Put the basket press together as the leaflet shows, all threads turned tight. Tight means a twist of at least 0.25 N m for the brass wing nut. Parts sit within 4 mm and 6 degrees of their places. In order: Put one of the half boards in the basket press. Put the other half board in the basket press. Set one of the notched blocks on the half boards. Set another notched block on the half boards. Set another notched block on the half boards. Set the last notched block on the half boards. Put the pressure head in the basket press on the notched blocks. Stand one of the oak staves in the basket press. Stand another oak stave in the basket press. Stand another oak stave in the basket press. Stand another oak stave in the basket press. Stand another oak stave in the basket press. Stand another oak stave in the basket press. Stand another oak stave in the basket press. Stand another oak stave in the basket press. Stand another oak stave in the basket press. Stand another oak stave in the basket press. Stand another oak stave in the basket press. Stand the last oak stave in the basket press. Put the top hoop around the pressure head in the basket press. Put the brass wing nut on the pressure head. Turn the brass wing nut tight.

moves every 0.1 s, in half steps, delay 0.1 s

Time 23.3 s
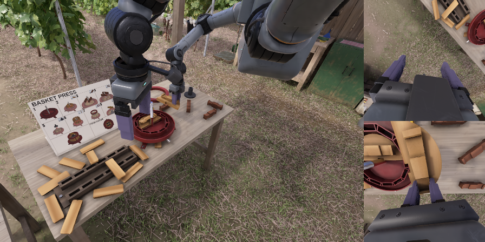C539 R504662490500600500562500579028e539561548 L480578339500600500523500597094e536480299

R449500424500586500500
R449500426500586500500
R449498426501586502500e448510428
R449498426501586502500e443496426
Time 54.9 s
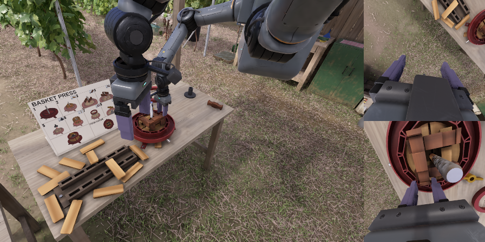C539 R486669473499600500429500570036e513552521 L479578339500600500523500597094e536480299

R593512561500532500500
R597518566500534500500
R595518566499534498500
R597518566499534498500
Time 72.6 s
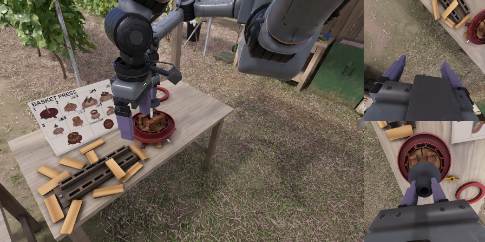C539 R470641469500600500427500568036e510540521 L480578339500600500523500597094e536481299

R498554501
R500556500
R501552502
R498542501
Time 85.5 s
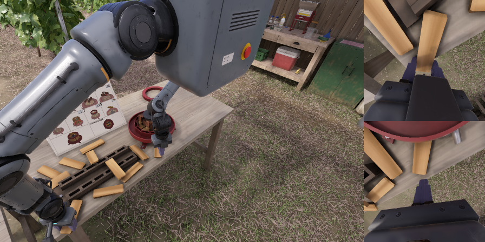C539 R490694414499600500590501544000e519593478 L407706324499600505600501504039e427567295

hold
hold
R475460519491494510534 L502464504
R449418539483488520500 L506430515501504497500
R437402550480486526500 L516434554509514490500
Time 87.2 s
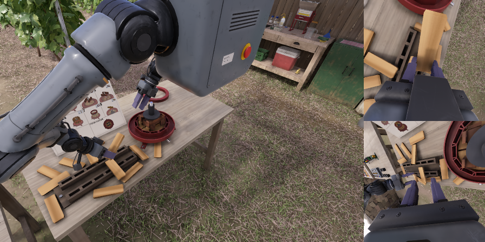C539 R457640439457581460560559554034e538560518 L433675397545579542580485442039e420575309

L542464617532522489500
L542464617535520490500
L539466607534518492500
L525478565520510496500
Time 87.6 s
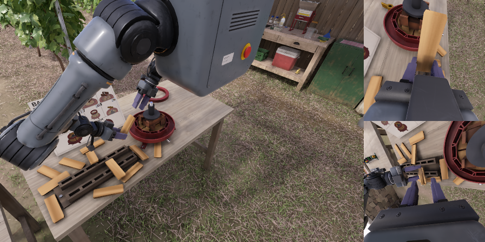C539 R457640440457581460560559554034e539560517 L443667423558563552569496428039e420585323

L509492520
hold
hold
R495514493503496503500 L498500501
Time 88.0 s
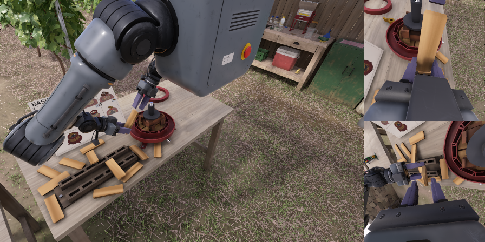C539 R457640439457581460560559554034e538560517 L445666428560559554567500426039e421587328

R491528484507494506500
R489530483504494505500
R488526488e482512488
R487526490e480510489 L500500500502500499500
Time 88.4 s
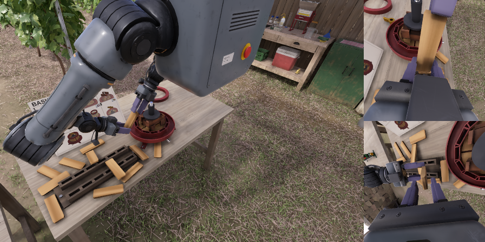C539 R455645437456581461556559558034e536563515 L444666428560559554567500426039e420587328

R487522490500500500466 L500500500
R494514492
hold
hold
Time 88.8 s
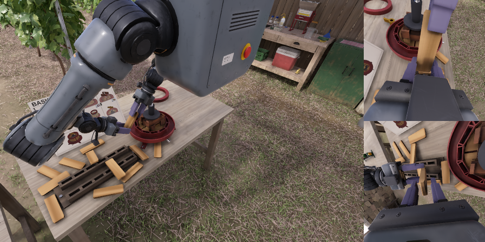C539 R453649435456581461556559558033e533565513 L444666428560559554567500426039e421587328

hold
hold
L500500500500500500523
hold
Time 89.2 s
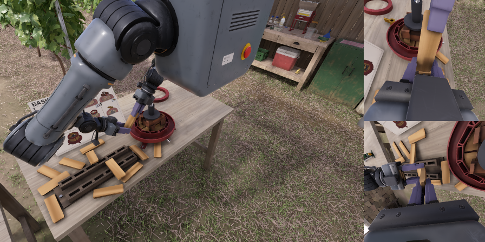C539 R453649435456581461557559558011e533566513 L444666428560559555567500426039e421587328

hold
hold
hold
hold
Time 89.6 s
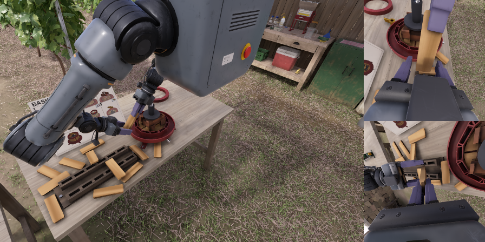C539 R453649435456581461556559558011e533566513 L444666428560559555567500426062e421587328

L498496494497500499500
L489482474492496501500
R505496502502500499500 L487476453480490504500
R539482514507500495500 L528504449460478508500
R577470535511500489500 L580536462444466512497
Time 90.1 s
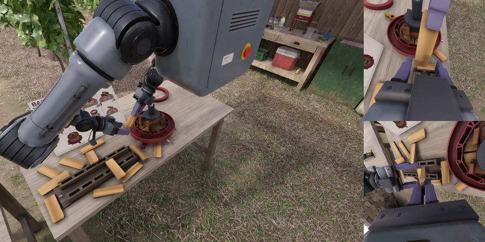C539 R453649435456581461556558558011e533565513 L443663423557564552570496429062e420584323

R599468550515500483500 L606550479439458515500
R598472557519498477500 L600552490439454521500
R585482573521498474500e517440525 L586554507444450526500
R576492592525498472500 L583556528449448528500
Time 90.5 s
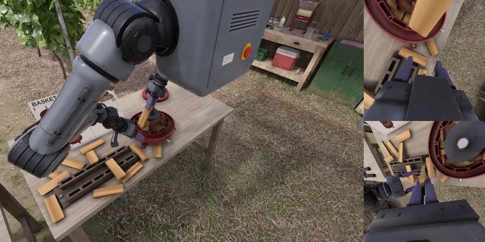C539 R472642444466589471562545564011e542556520 L462672417536588532589479459059e428591323

R564500606525498472500 L580558547454448530500
R552502608524498470500 L574558551459450532500
R528502614523498473500 L553558538471464525500
R506506612520498476500 L527558519485480515500
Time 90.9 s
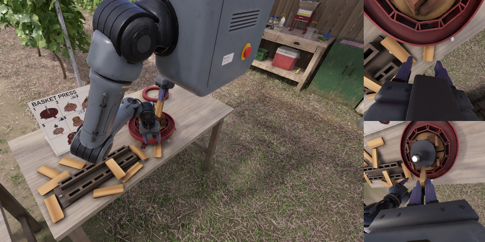C539 R486641466486598488568519571011e545546524 L479685426507600507600493503059e447607348

R493524587515498483500 L504538505
R492546558511500489500e473510492 L498512501499498503500
R496572528506500493500e474526489
R498580510
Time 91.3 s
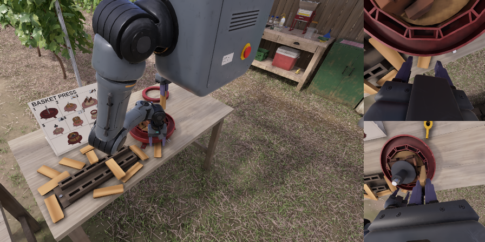C539 R486647486499600499568501573011e540543523 L483693429500600500599500512059e452609356

R498552501
R500516500
hold
hold
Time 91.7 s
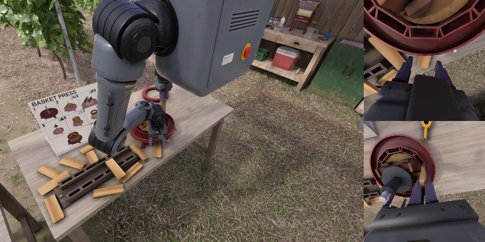C539 R486658487500600500568500573011e538549521 L483693428500600500599500512059e452609356

hold
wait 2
R499498498
hold
hold
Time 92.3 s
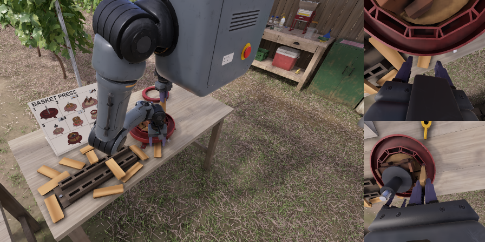C539 R486658487500600500568500573011e538549521 L483693429500600500599500512059e452609356

hold
R504504498 L504524500500502500500
R507510495 L504546500
R507514495 L502548499
R504516498 L502540499
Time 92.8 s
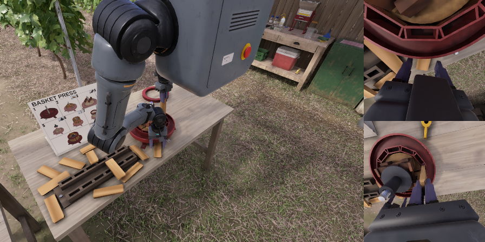C539 R487659486500600500568500573011e538549521 L484698429500600500599500511059e450608358

R502522499 L500534500
R502528499 L501528502500502500460
R500534500 L500516500500502500460
R500536500 L500506500501500497460
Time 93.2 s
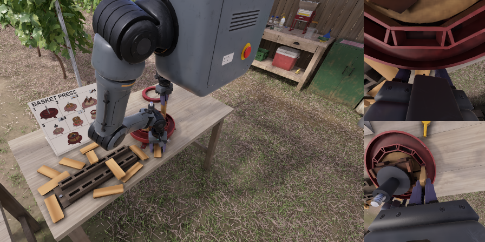C539 R487664486500600500568500573011e538552520 L484706428500600500599500511059e450608361

R500522500 L497502499500500500460
R500506500 L500500500500500500460
hold
L500500500
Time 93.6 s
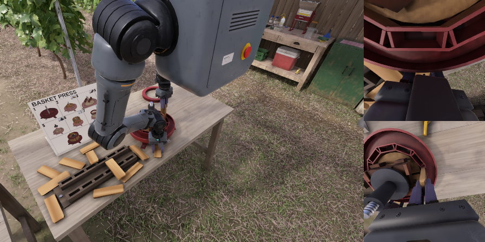C539 R487668486500600500568500573011e537555519 L484706428500600500599500511039e450608361

hold
hold
R500500500500500500513
hold
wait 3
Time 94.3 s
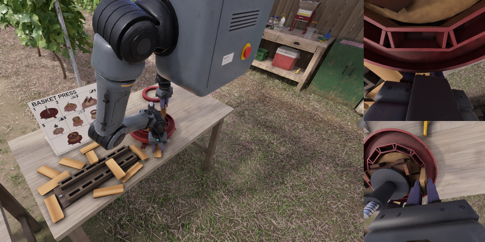C539 R487668486500600500568500573024e537555519 L484706428501600500599499511039e450608361

hold
R499482498 L502498490
R499448498 L509494475e490498482
R486422488494494500500 L515494459
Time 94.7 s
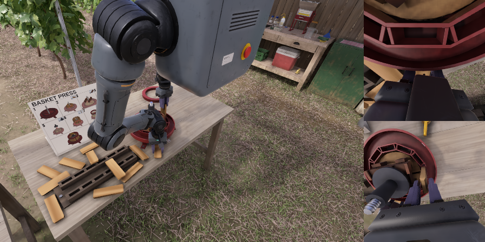C539 R487665485500600500568500573024e537554520 L484706427500600500599500511039e450608360

R469412472487484501500 L517498454
R454416452478474500500 L516500450
R441428438473468503500e462468497 L516498450
R431448429470462506500e450480489 L510478461
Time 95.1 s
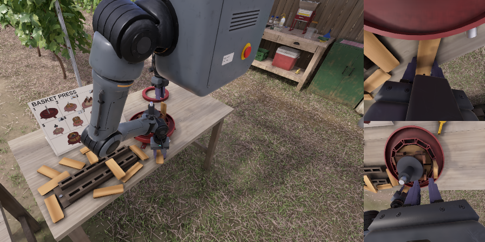C539 R480647478500599488557510582024e536546522 L488705417500600500599500511039e448607353

R425470421466458508500e441498479 L502442480503500501500
R419486415463456511500 L481416486509500501500
R415494412461456516500 L458406478518502501500
R415496410460458519510 L441408473527502502500
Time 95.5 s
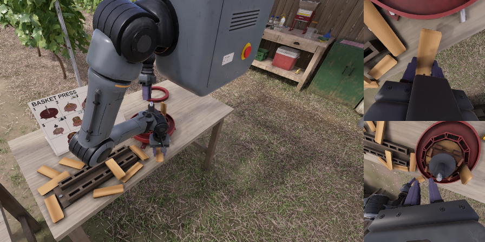C539 R463641460501593463527535590024e524544517 L486692412500600505599499510039e444605343

R413494411462458523500 L432412479535502501500
R433496433469468519500 L432432494539504501500
R470498469485486511500 L434460508541504500500
L438478522542502502500e451438466
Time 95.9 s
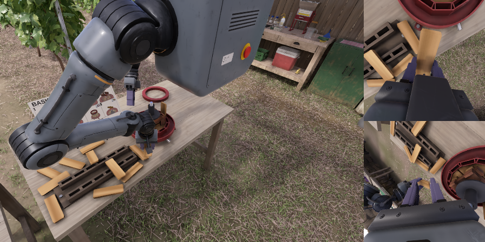C539 R447640443502581441497559581034e510550507 L472675408499595531600498508039e423589327

R503500503 L431480533546502502500e471454467
L420474551554504505500e485468469
L417462570559504506500e492480482
L431444590554502505500e494492500
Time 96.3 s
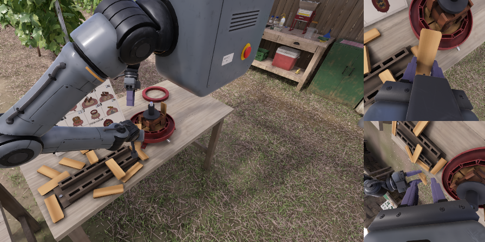C539 R447640443502581441497559581034e510550507 L457670416498578563600498505039e416579320

L452440587544502506500e495502513
L476464551525502503500
hold
hold
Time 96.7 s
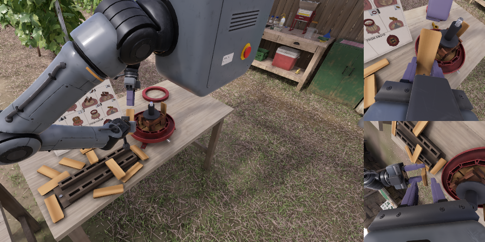C539 R447640443502581441497559581034e510550507 L448660431498559581600500503039e415578321

hold
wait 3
L501500502
hold
hold
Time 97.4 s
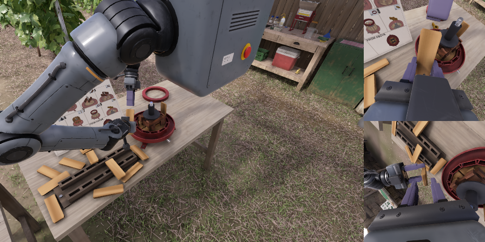C539 R447640443502581441497559581034e510550507 L448660430498559581600500503039e415578321

L500500500
hold
R501510493
R503524486
R502530480500498500500
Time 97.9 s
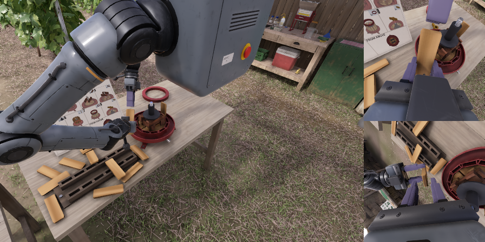C539 R448641442502581441497559581034e510551507 L448660431498559581600500503039e415578321

R502530480
R501528482
R502524484500500500466
R500516489
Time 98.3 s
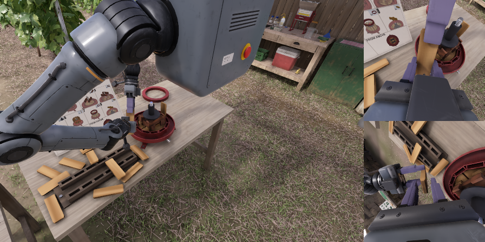C539 R448648438503581441496559581034e508555504 L448660431498559581600500503039e415578321

R500506496
hold
hold
hold
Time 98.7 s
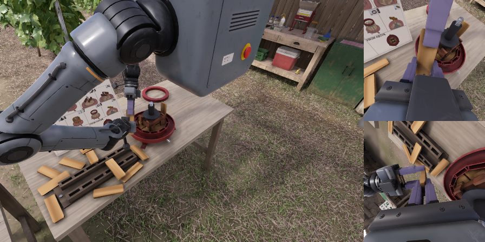C539 R448649437503581441497559581011e508556503 L448660430498559581600500503039e415578321

L500500500500500500523
hold
hold
hold
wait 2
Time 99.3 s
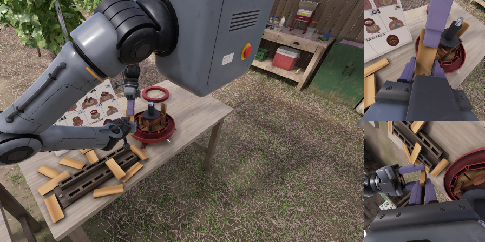C539 R448649437503581441497559581011e508556503 L448660430497559581600500503053e415578321

hold
L498490470494496496500
R499500503 L496476428485492491500
R493488529506502500500 L489498402466482482500
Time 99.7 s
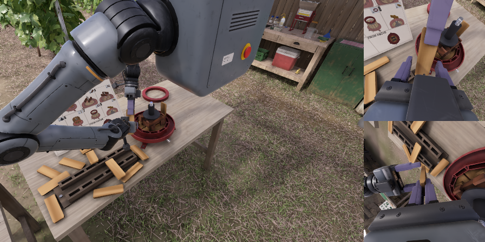C539 R448649437503581441497559581011e508556503 L448659426497562579600498505062e414576319

R486470571514506496500 L485538402446468469500
R488464600520508496500 L481554413437458468497
R495470602524508494500 L479554413437456474500
R510480596526510495500 L480554411437456479500e481502536
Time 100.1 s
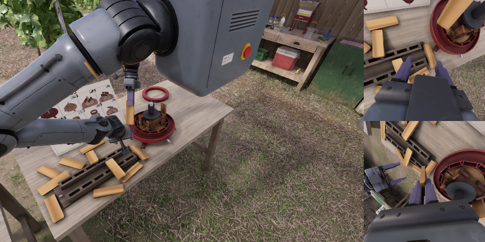C539 R446643453502587451501549587011e508550506 L445666405497587548593484534062e412567312

R525488596531512496500e522456527 L478552412437454485500
R542496600533512495500 L479550420440454492500
R554500599533512497500 L484556442457466496500
R567502593535514496500 L490558465473480498500
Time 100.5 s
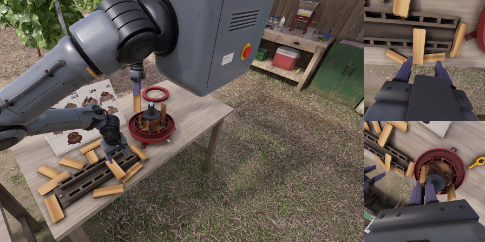C539 R452641475501596472511528595011e513540512 L441677387498600507575497566059e409570321

R585502577533514497500 L497536484
R592506559530512498500
R576526535522510500500 L500502500498500501500
R550550520513506501500
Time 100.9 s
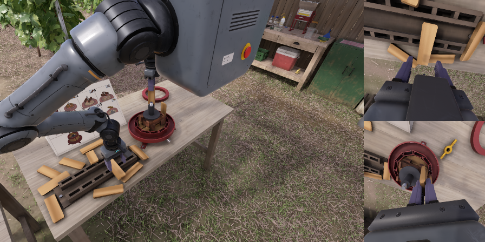C539 R470643491500600496521504598011e526536520 L441683384498600499571502571059e410575325

R525572509506502500500e500532496
R507578501
R499548498
R500514500
